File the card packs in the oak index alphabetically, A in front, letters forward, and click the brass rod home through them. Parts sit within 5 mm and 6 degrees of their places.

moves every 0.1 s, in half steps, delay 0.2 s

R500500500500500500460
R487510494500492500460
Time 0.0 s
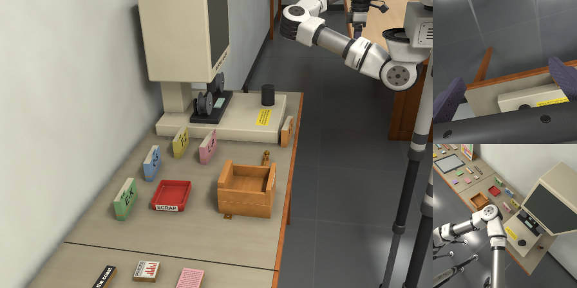C530 R625624645501600499475499403110e556585590

R465526482500478500460
R443542470500464500500
R430552464500456500460
R426558460500454500460
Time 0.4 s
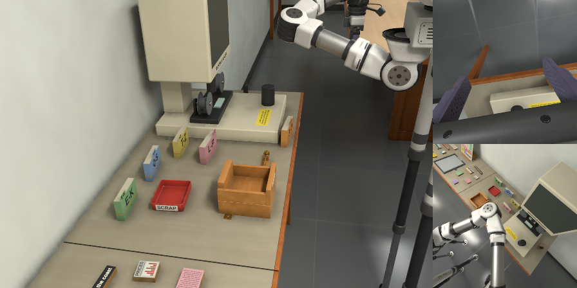C530 R621628642500600499486499401089e553586587

R424558458500452500468
R424558458500452500500
R423558460500452500500
R423558460500452500500
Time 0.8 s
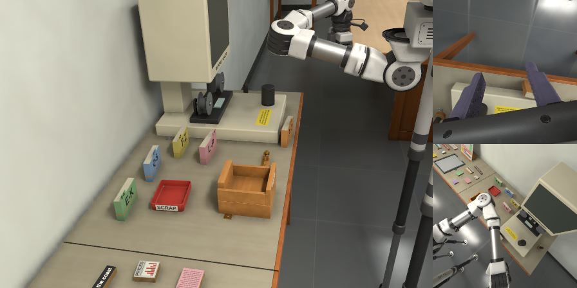C530 R605641634501600500521499402047e544591570

R424558458500452500500
R424558458500452500500
R424558458499452501500
R423558460500452503500
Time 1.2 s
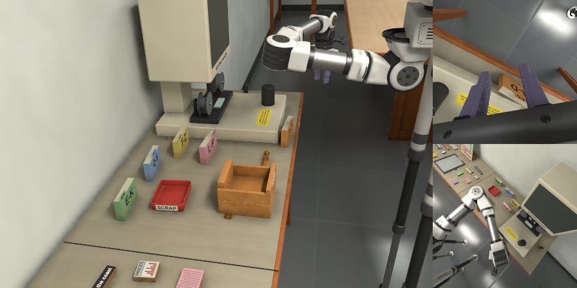C530 R588653625501600500554499416038e538597552

R423558460501452501500
R424556458500452500500
R427554461500454500500
R436548466499460501500
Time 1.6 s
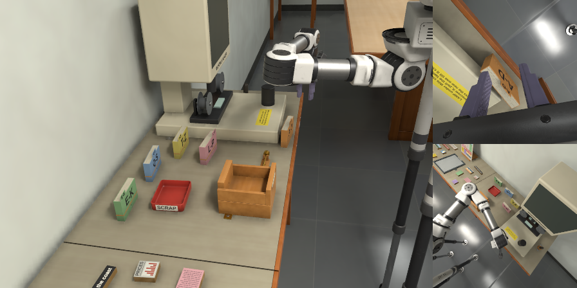C530 R572666616500600500581500441038e537602534

R452538473500468503500
R469522483501480501500
R487508494500492500500
hold
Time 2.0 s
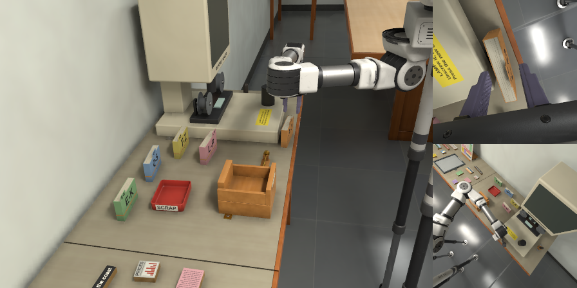C530 R560675610500600500594500465038e539607523

hold
R501504499
R494524495
R488544492e501528490
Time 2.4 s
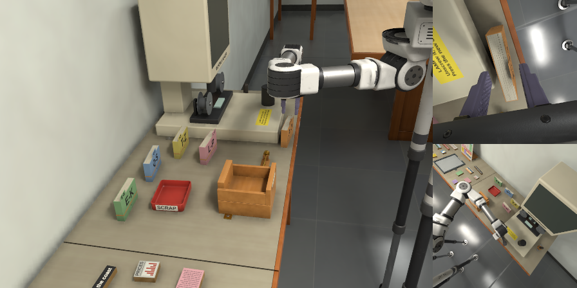C530 R559676609500600500594500467038e539607522

R490550493
R496544496
R499524499
hold
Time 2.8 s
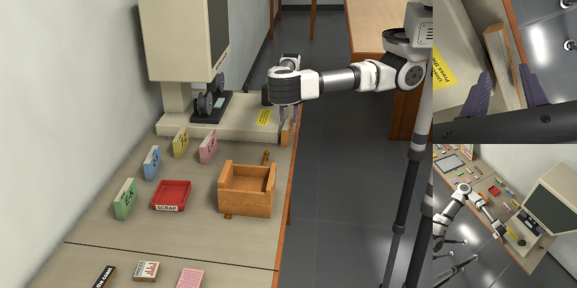C530 R557685608500600500594500467038e539612520

R500500500
R500500500500500500462
hold
hold
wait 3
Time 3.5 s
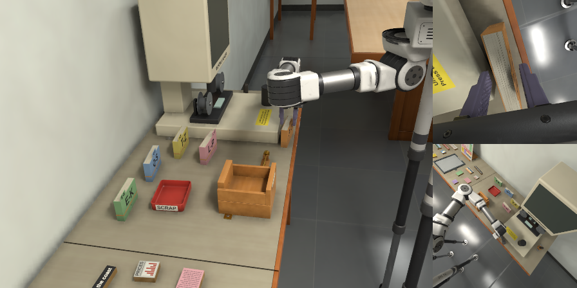C530 R557687608500600500594500467032e539613520

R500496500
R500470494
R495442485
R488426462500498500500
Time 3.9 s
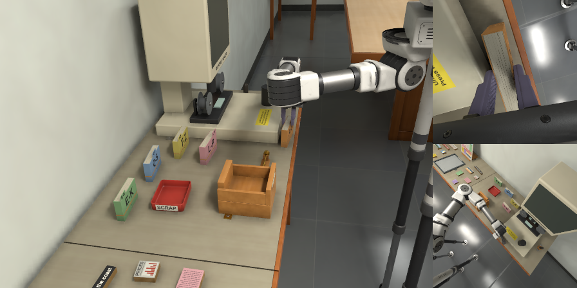C530 R557686608500600500594500467024e539613520

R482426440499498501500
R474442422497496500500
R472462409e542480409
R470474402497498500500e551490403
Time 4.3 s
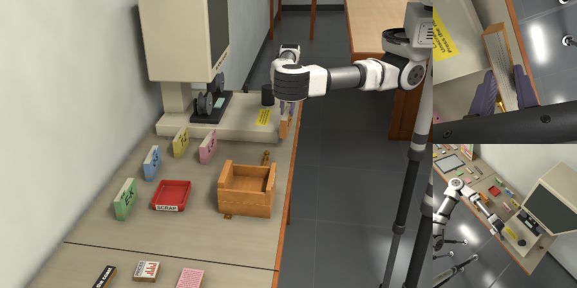C530 R554671598499600500595501468024e542605511

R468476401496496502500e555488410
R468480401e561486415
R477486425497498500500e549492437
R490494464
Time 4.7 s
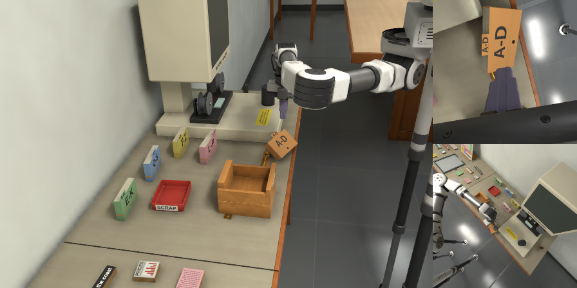C530 R546664575499600498596500470000e556601486

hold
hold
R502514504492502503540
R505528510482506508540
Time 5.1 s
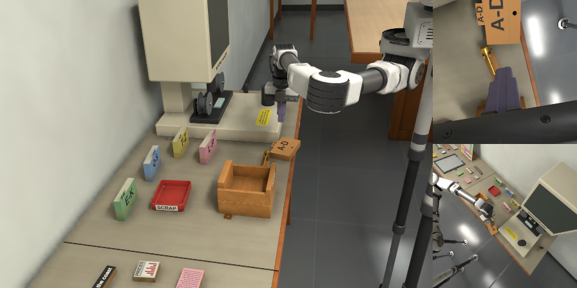C530 R545664570499600497596500471000e559600482

R509542517475508510540
R509548519472508513540
R508548518469510513540
R508546518469510513540
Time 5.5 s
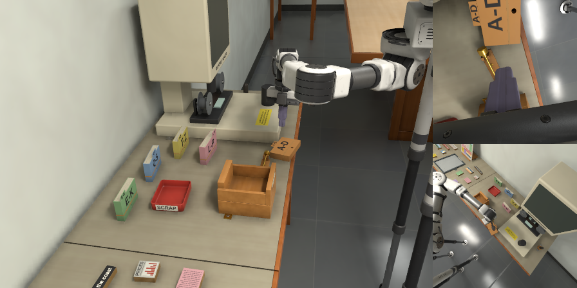C530 R546670573493598483594501467003e553598491

R508546518469510513540
R508548521469510513540
R509546519469510513540e469506615
R508542518472508513530e478498613
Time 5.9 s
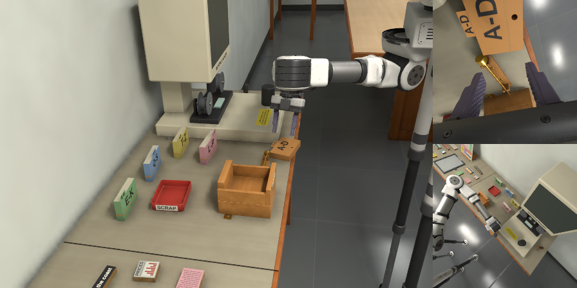C530 R548681576482591462591501459061e543598511

R505534515478508510500e487500591
R505524513483506506500
R503512506
R501504501499500501500
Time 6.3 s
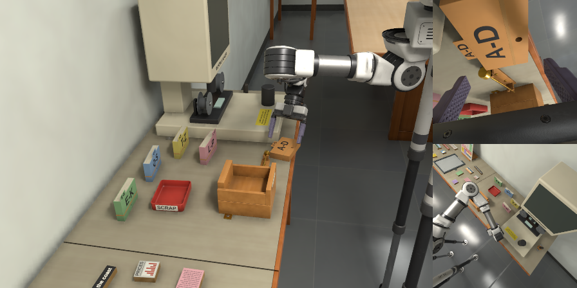C530 R549689580472580447588500453098e538599535

hold
hold
R495514490
R489526482
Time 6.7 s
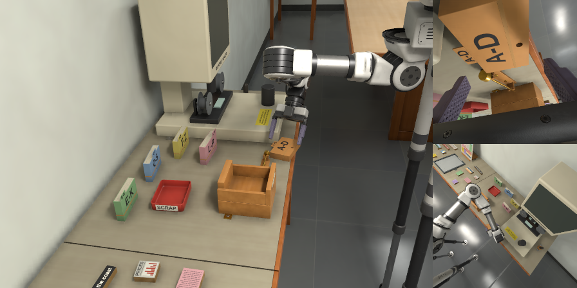C530 R549690580471579445588500453098e537600539

R488532478
R489532476
R490530478
R489526482500500500460
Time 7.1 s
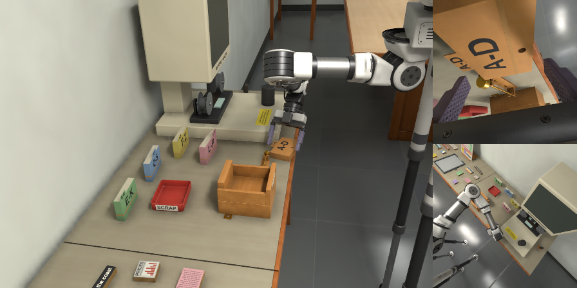C530 R547696576471579446588500453098e537603536

R494514489500500500460
R498506496500500500460
hold
R500500500501500499460
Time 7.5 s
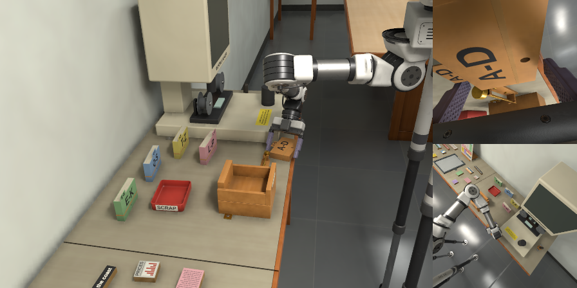C530 R546700573471579445588500453082e537604534

R500498500501500499490
R501496501500500500490
R504476501500500500490
R506452500
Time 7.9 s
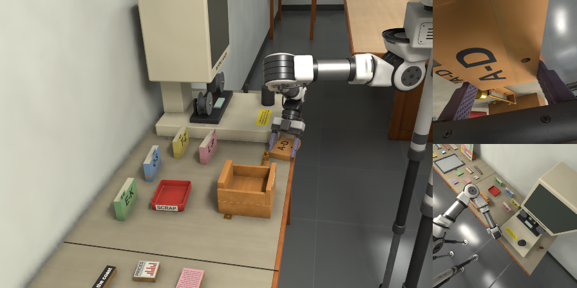C530 R546700573471579446588500453074e537604533

R504436498503498500500
R501432499509492502500
R489440498523482507500
R473454497536474511500
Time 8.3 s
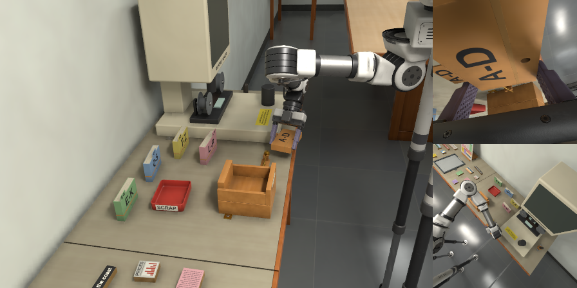C530 R547690573472580447589501454074e538598531

R462468498545468513500e531486398
R457478499547466513500
R453488501549466512500
R450496501547468513500
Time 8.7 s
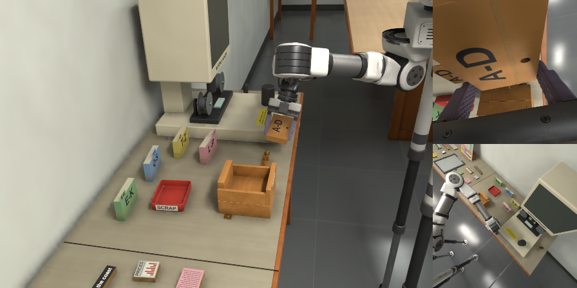C530 R541681573474590465595519476074e543591515

R448506498547468513500
R445512498549468515500
R443518500549466515500
R442518498547466513500
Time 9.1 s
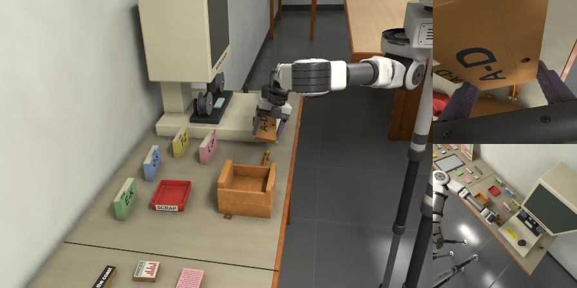C530 R530681573471595491595530509074e551595495

R442520498547468513500
R440520497549468515500
R440518497549468515500
R440518497547468513500
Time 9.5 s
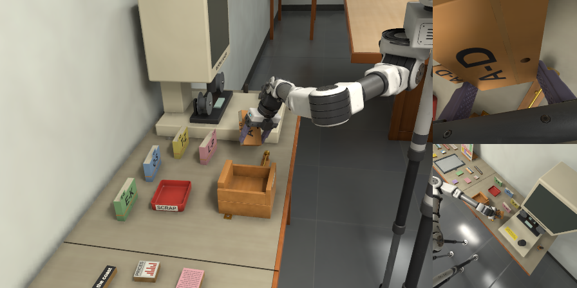C530 R515685573459589519583529547074e564613477

R440518497547466513500
R440518497547466513500
R442522496546468515500
R447530495542470514500
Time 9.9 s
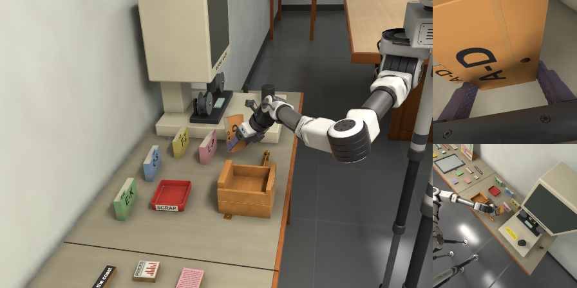C530 R504688572446577534568516572074e572628471

R466540499529480510500
R485548502514490505500
R496542502
R500528500
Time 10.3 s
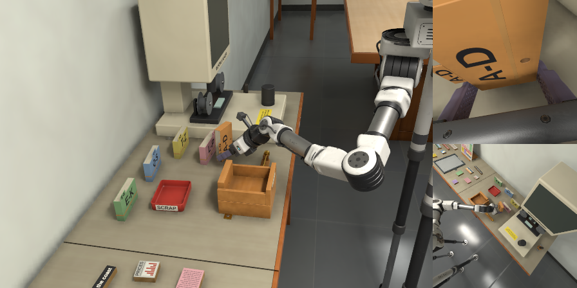C530 R494695571433562541553501585074e584651473

R501512501
hold
hold
R501506501500500500524
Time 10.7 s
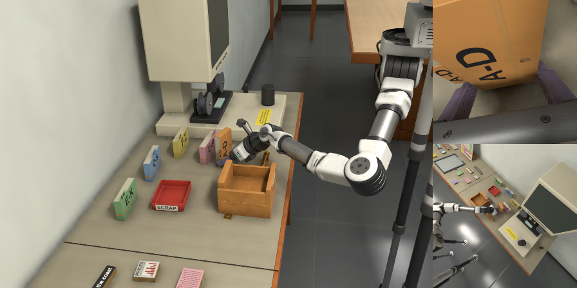C530 R494699571433561541552500586074e586657474

hold
hold
hold
hold
hold
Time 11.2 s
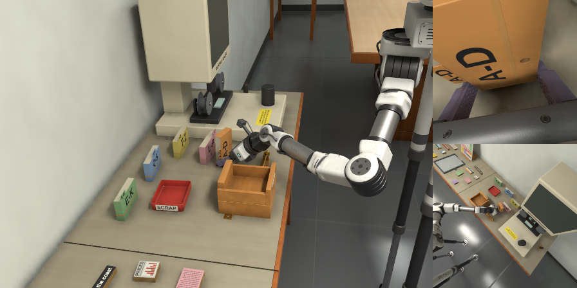C530 R494699571432561541552500586074e587657474

hold
hold
R508492494
R523476483e515478478
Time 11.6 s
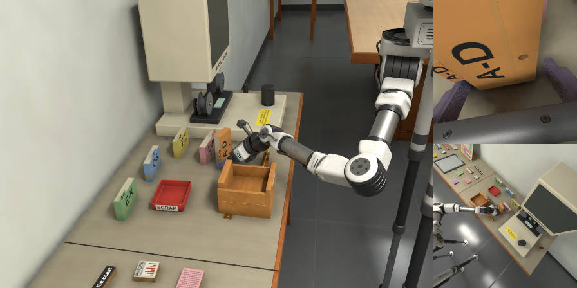C530 R494700572433561541552500586098e587657475

R531464474494504495500
R530458470485510484500
R520460469478514474500
R507464471470518467500
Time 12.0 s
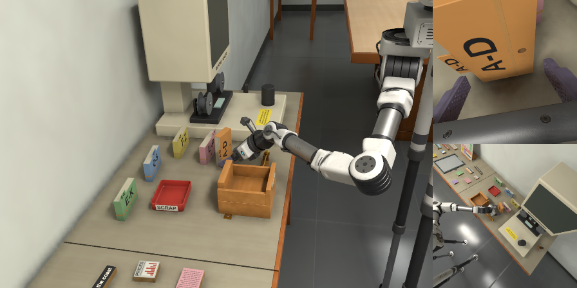C530 R499695568435565540554501584098e586646468

R500466473467520465500
R497466476469522463500
R496466475473526464500
R492464473479532467500e462438530
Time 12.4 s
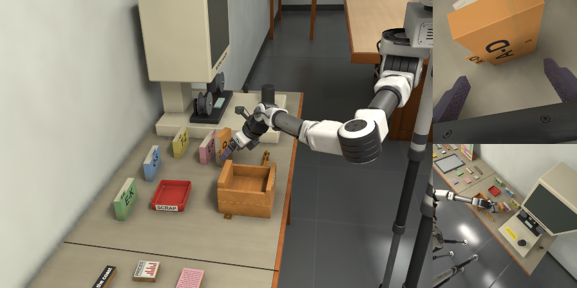C530 R501688562454583533563504577098e575623468

R489468479489540474460e474476522
R485476487502546480460e486508512
R483484489512546487460
R481490494521544492460
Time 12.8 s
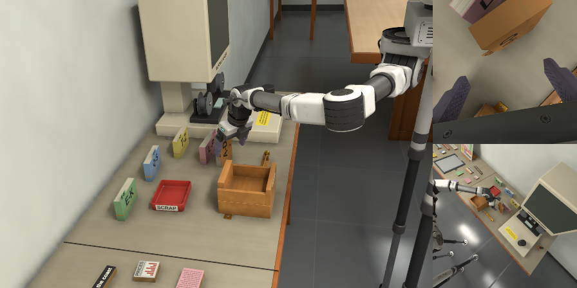C530 R499680557482595526581499559098e567608474

R480494501528542499462
R480500504531540501500
R482502505533538503500
R483502506536536503500
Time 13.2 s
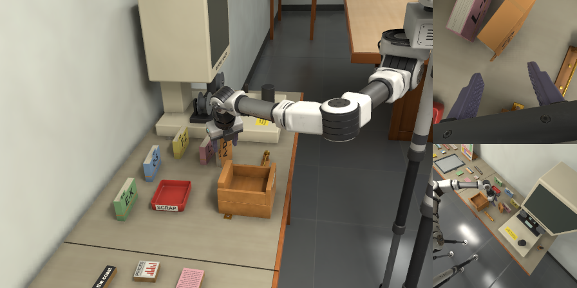C530 R495677556499590543595487529058e566617475

R485502505536536503500
R485502502534538504500
R485500502533538503500
R486500503533538503500
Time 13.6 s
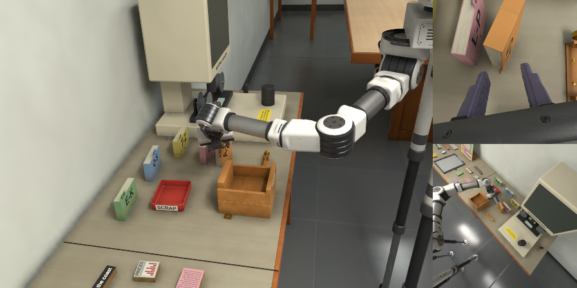C530 R491677557512576563599486498042e564630479

R486500503531538501500
R486500501531538501500
R487500499527534500500
R491500498520526502500
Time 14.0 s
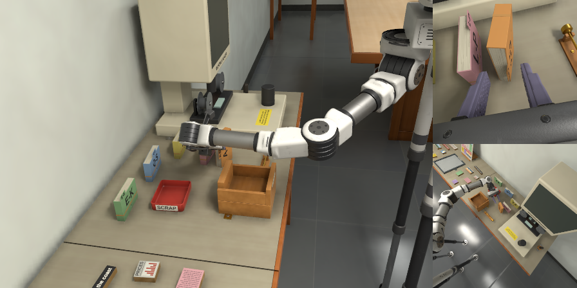C530 R487677557534557575593493464042e554637495

R496500499513518501500
hold
hold
R499500499
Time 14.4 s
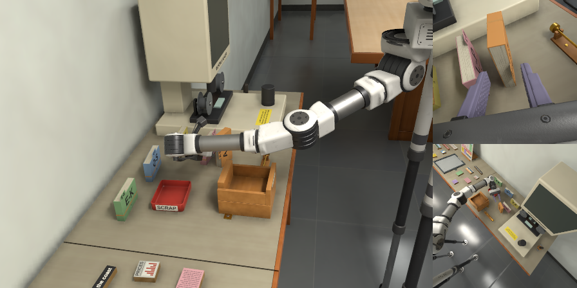C530 R485677557546547575586500448042e548637505

hold
hold
R508512521500500500495
R516522542
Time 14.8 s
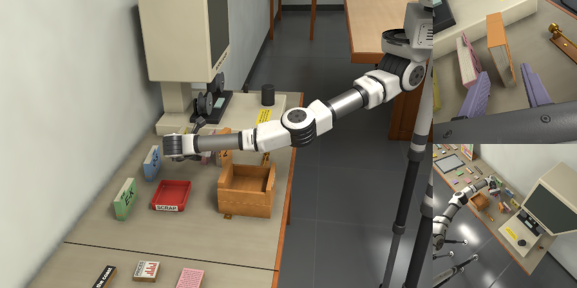C530 R485677557546547575585500448042e547636506

R521524546
R520520534
R512512519501500501463
hold
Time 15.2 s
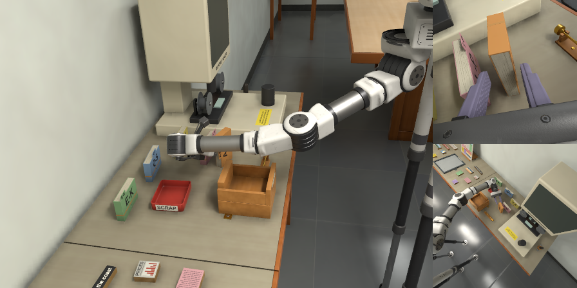C530 R488681564547547575585499447037e549640505

hold
R500496500
R501474499496500502500
R504448496492498503500
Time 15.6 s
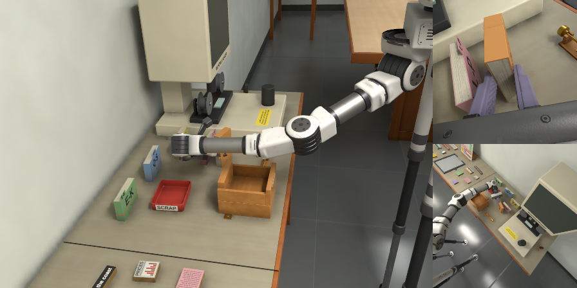C530 R490682566546547575585500447023e550641504

R515434487476494511500
R527432479461492516500
R533430473453492519500
R534432472453492519500
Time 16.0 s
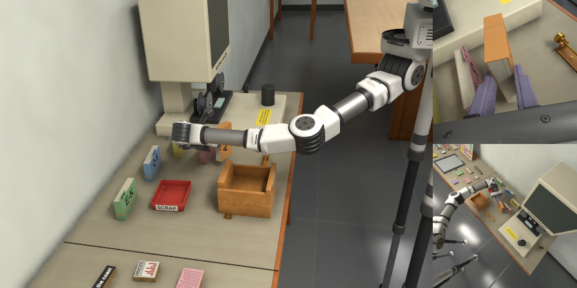C530 R491673565543556571586499449023e552637496

R537436469451490521500
R538440464451490521500
R539446457453492519500
R540456447451492518500e531402474
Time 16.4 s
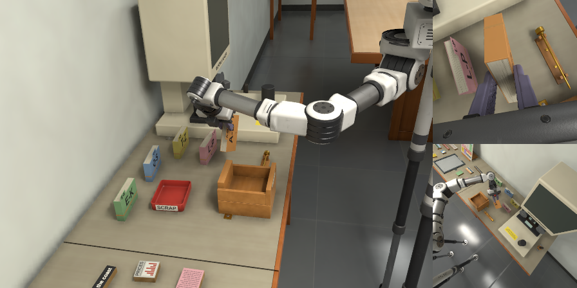C530 R499660559528583548590495457023e559619482

R544468434450490519500
R546478423450490519500
R550494410453492519500
R549508401454492518500
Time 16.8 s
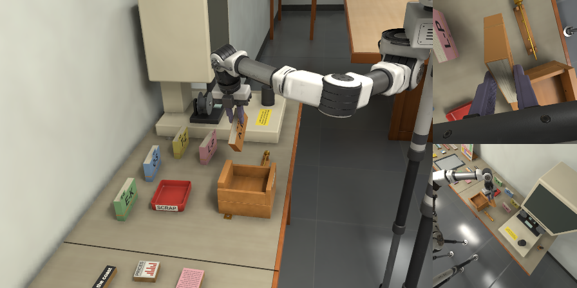C530 R508650547511598515594494465023e566598476

R550518397455492516500
R548520400458492516500
R540518417467494513500
R530512438475496510500
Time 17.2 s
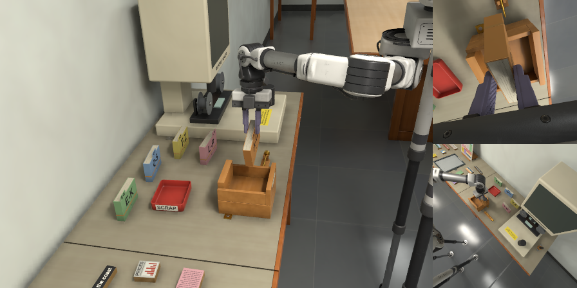C530 R518652527497598481596497473023e579585470

R516506468
R505500491496498502500
R500498500
hold
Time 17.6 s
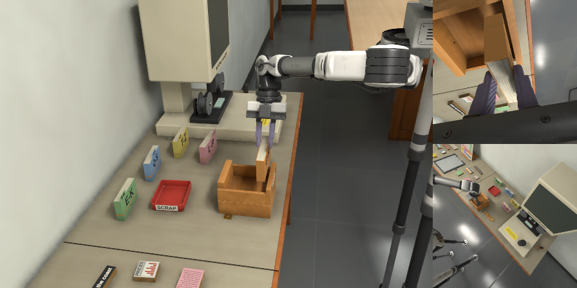C530 R525655513491592463597500476023e587580467

R500502500
R500514503503498500500
R500528503507498498500
R501538501
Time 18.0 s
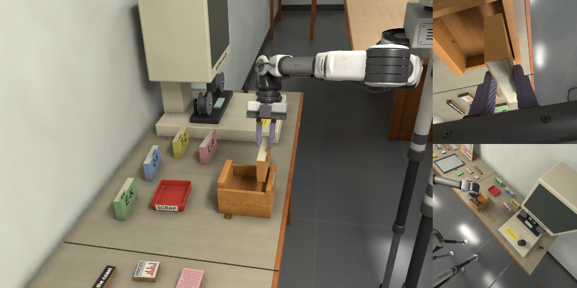C530 R525655513491592462597500477023e586580467

R503540500
R500530497
R498520496
R500518500493500502500
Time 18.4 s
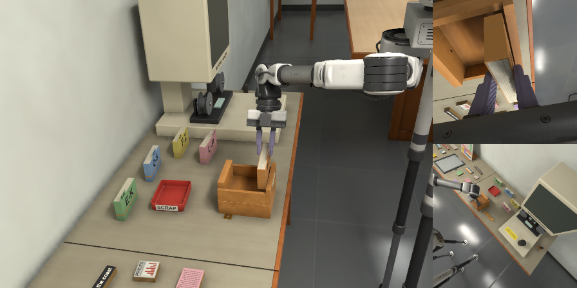C530 R525663513492593465598500478023e585585466

R503520506487500502500
R505528510486500503500
R508546512486500503500
R509554514
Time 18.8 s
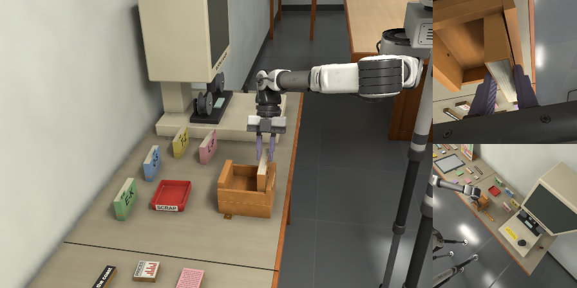C530 R525666513491591461598500478024e583585467

R509550514499500499500
R508542515
hold
hold
